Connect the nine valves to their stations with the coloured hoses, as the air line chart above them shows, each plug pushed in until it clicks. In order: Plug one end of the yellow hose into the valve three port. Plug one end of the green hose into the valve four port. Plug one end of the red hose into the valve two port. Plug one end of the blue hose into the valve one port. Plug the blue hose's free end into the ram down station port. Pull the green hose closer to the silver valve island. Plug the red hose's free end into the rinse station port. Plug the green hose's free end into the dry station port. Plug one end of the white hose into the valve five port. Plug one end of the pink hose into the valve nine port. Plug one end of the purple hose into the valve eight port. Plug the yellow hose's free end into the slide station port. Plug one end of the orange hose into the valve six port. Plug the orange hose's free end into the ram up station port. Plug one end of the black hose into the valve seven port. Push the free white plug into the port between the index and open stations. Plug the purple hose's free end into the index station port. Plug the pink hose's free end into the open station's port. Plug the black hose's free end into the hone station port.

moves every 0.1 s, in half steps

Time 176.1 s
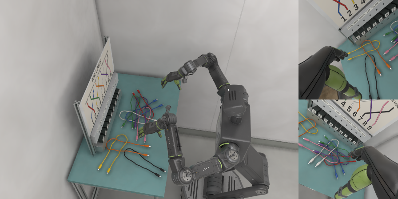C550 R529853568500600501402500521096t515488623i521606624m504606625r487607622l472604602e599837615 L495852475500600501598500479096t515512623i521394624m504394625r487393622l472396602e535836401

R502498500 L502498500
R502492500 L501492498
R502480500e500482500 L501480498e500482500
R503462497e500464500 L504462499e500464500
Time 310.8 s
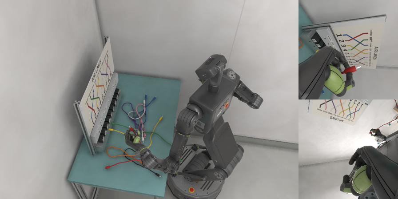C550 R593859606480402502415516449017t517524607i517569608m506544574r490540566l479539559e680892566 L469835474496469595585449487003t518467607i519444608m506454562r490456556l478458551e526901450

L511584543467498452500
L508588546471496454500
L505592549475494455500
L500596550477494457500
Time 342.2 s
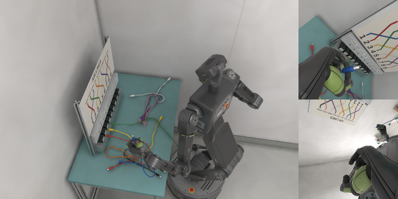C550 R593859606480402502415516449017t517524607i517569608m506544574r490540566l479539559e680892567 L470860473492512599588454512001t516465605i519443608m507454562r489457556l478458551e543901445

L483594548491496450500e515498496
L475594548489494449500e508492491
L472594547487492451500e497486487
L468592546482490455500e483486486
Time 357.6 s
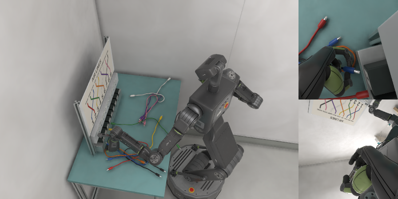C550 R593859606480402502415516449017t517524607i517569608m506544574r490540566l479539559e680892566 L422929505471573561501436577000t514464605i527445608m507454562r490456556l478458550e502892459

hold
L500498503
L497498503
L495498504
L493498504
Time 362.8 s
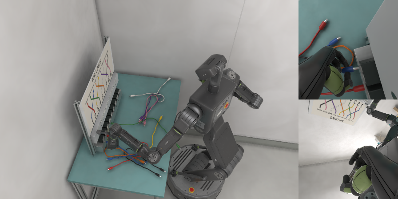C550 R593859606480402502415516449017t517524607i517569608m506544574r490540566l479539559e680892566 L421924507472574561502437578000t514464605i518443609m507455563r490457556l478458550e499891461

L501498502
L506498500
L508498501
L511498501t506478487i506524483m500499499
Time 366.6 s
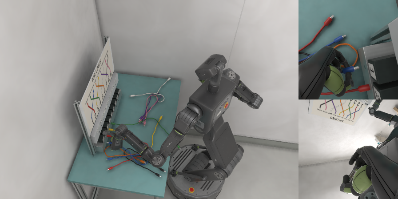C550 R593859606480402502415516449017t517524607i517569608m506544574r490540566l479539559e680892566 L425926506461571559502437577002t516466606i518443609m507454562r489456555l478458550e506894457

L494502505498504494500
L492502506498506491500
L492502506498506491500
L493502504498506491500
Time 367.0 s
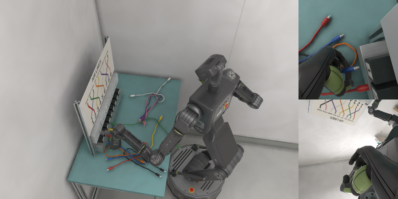C550 R593859606480402502415516449017t517524607i517569608m506544574r490540566l479539559e680892566 L424927507467573559502438578002t516466606i518443609m507454562r490457556l478458551e503893459

L493502504499504493500
L497500503499504496500
hold
hold
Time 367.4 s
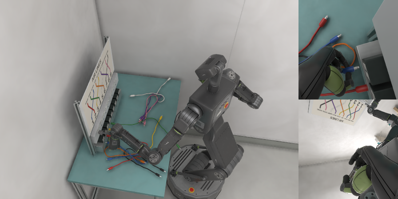C550 R593859606480402502415516449017t517524607i517569608m506544574r490540566l479539559e680892566 L423928507471575560502438578002t516466606i518443609m507454562r490457556l478458551e501892460

hold
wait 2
L498498504
L497500505
L495500504
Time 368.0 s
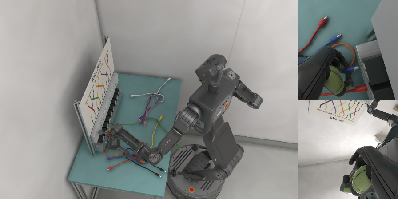C550 R593859606480402502415516449017t517524607i517569608m506544574r490540566l479539559e680892566 L422928508471575560502438579002t516466606i518443609m507454562r490457556l478458551e501892461

L494498502
L493498504
L493498504
hold
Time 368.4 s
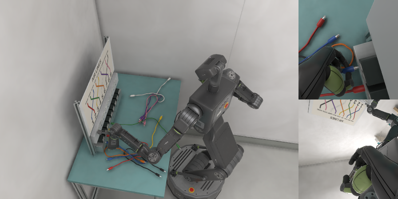C550 R593859606480402502415516449017t517524607i517569608m506544574r490540566l479539559e680892566 L421928508471575560502438579002t516466606i518443609m507454562r490457556l478458551e500892462

Lt502485493i503516489m500501501
Lt502486494i503515490
hold
hold
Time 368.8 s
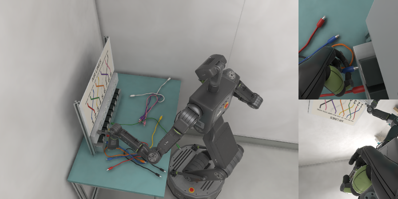C550 R593859606480402502415516449017t517524607i517569608m506544574r490540566l479539559e680892566 L421928508471575560502438579002t516466606i519443609m507455563r490457556l478458551e500892462

L497496503500498503500
L491496502500496506500
L490494503505494506500t504485493i503516489
L488494505515494505500t504483491i503519487
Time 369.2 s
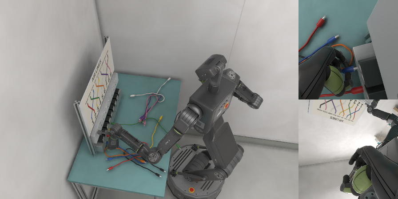C550 R593859606480402502415516449017t517524607i517569608m506544574r490540566l479539559e680892566 L420928508469574559502438578002t515466606i519443609m507455563r490457556l478458551e500892462

L485494504521496506500t505480489i504521485
L484492506520496504500t505478486i505523483
L487490509505498503500t506476484i506525480
L487486509490500503500t507474482i506526478
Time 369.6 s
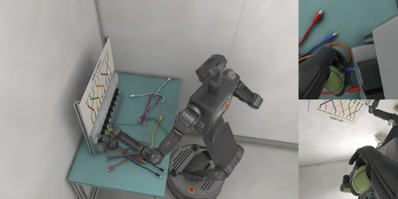C550 R593859606480402502415516449017t517524607i517569608m506544574r490540566l479539559e680892566 L419927509465566566500429571001t514465605i518443609m507455563r490457556l478458551e502894462

L485486507475500505500
L484490506467500504500
L484494506464500504500t507475483
L483496504464500504500
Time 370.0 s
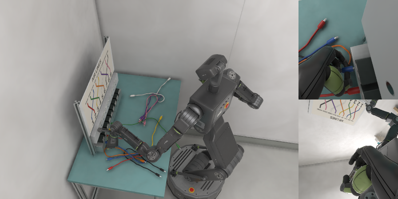C550 R593859606480402502415516449017t517524607i517569608m506544574r490540566l479539559e680892566 L418928508464578551501446584000t514464605i518442609m507455563r490457556l478458551e498892465

L482490507470500502500
L482484507480500501500
L485482507500500503500e488488502
L485480507518500503500
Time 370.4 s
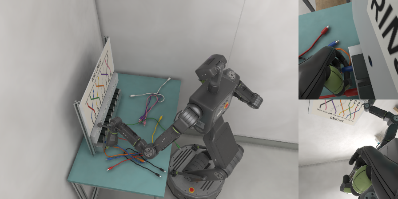C550 R593859606480402502415516449017t517524607i517569608m506544574r490540566l479539559e680892566 L417927509464585540501458591000t514463605i518441609m507455563r490457556l478458551e494890468

L484484506531502503500
L483488504537502503500
L483492504537500503500
L481492506537500503500
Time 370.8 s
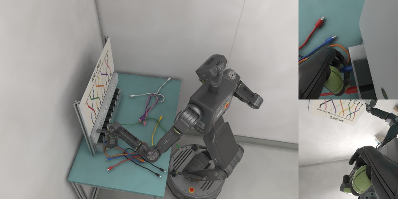C550 R593859606480402502415516449017t517524607i517569608m506544574r490540566l479539559e680892566 L417927509464573559500437578000t514462605i518440609m507455563r490457556l478458551e498892464

L481488506525502502500
L480486507
L480482507495500504500
L481482508485500504500
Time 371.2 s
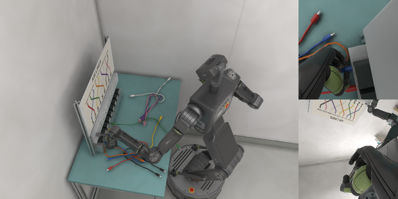C550 R593859606480402502415516449017t517524607i517569608m506544574r490540566l479539559e680892567 L417927509465568565500431572000t513462605i518440609m507455563r490457556l478458551e500893463

L487486506482500507500
L496490501487498509500
L500496497492498509500
L503500495496498508500
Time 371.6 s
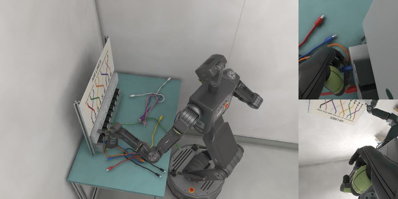C550 R593859606480402502415516449017t517524607i517569608m506544574r490540566l479539559e680892566 L417927509462572558501438578000t514462605i518440609m507455563r490457556l478458551e500893463

L505500496498496504500
L505500496500496503500
hold
hold
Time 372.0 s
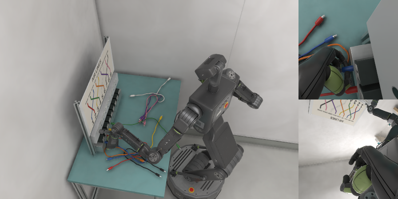C550 R593859606480402502415516449017t517524607i517569608m506544574r490540566l479539559e680892566 L417927509458571557502438579000t515463605i518440609m507455563r490457556l478458551e501893462

Lt506477483i506527480
Lt505484490i505521486m500500502r500501502l501501502
Lt503498499i501505495m500501507r500501504
Lt502509500i499492499m500501507r501503507l501503507
Lt502512501i499489498m500500506r500502508l500502504
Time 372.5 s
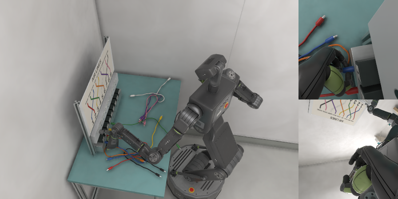C550 R593859606480402502415516449017t517524607i517569608m506544574r490540566l479539559e680892566 L418927508458571556502438579006t517468605i518438607m507456569r490460561l479460555e501893462

Lt502512501i499488499m500499504r500501507
Lt500506501i499495500m500500504r500499505l500500502
Lt500501500r500499504
Li500502501
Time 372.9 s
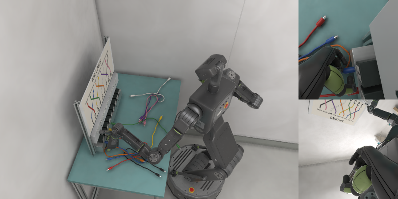C550 R593859606480402502415516449017t517524607i517569608m506544574r490540566l479539559e680892566 L418927508458571556502438579018t517476606i517430607m507456574r490460567l478461558e501893462

Lt500499500l500500502
Lr500500501
hold
L500498500r500501500l501500500
L505486493503504500500r500500499
L510474484506508500500
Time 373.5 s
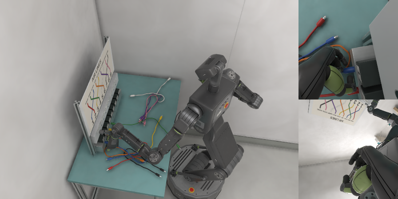C550 R593859606480402502415516449017t517524607i517569608m506544574r490540566l479539559e680892566 L418926508459571557502438578017t517475606i517431608m507456574r490460568l479461559e502893461

L522464476507512502500e516484457
L536456475507516502500r500500499
L553450476506522500500
L564448480503530500500
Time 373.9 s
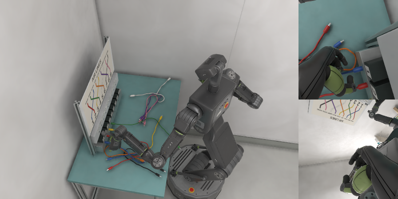C550 R593859606480402502415516449017t517524607i517569608m506544574r490540566l479539559e680892566 L426917502465567565512434574017t517475606i517431608m507456574r490460567l479461559e507890451

L576446485501540502500
L585446496503546503500
L591456515504552502500
L592470535506554500500
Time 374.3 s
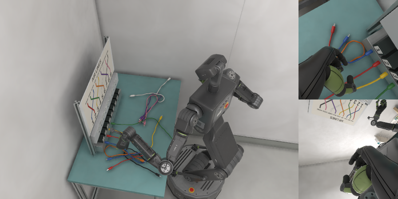C550 R593859606480402502415516449017t517524607i517569608m506544574r490540566l479539559e680892566 L445907501487565575537433565017t517475606i517431608m507456574r490460567l479461559e517888441

L592484550508554501500
L586494558512550498500
L575498560513544497500
L565500558512538495500
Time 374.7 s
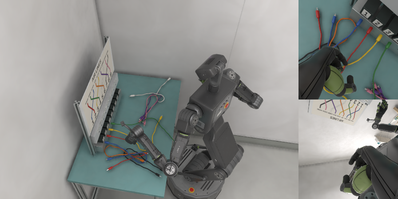C550 R593859606480402502415516449017t517524607i517569608m506544574r490540566l479539559e680892566 L465904513515560579557430542017t517475606i517431608m507456574r490460567l479461559e524891440

L556500550512532495500
L546500542512526495500
L533500532509520495500
L525500526506516498500
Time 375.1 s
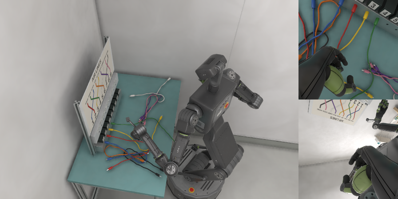C550 R593859606480402502415516449017t517524607i517569608m506544574r490540566l479539559e680892566 L476904522533553578562425524017t517475606i517431608m507456574r490460567l479461559e525893442

L513500515
L504500505502502499500
hold
hold
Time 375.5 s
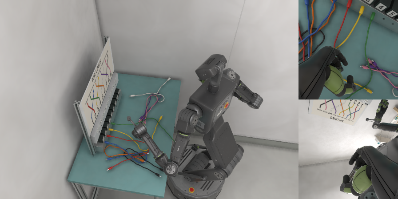C550 R593859606480402502415516449017t517524607i517569608m506544574r490540566l479539559e680892566 L478904523536551578562424521017t517475606i517431608m507456574r490460567l479461559e525894442

hold
hold
hold
L497500503
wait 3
